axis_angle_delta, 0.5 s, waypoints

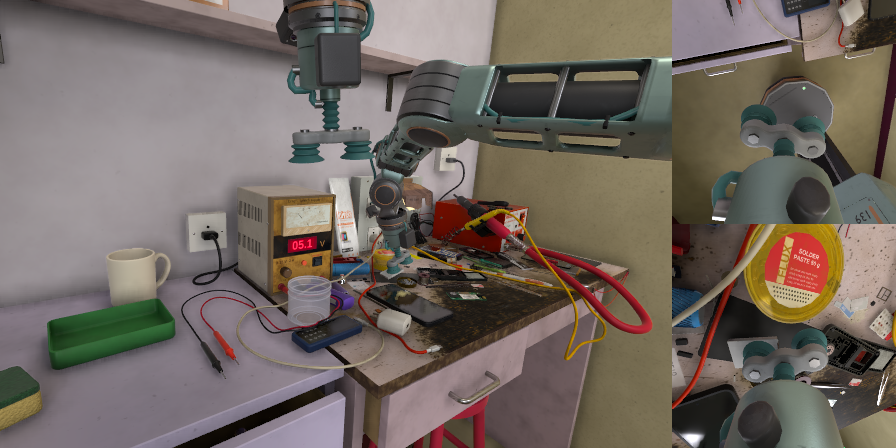R 555 -551 27, -14 -26 -96, -29 -91 29, 0. L 454 -60 286, -1 -14 -99, -74 -67 10, 40. Camera 279 229 298, 49 -84 -21, -86 -51 4

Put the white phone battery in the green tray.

right position: -1.1 -0.6 4.2; rotation: 0.52 -0.85 0.10 8.6
left position: 0.0 0.0 0.0
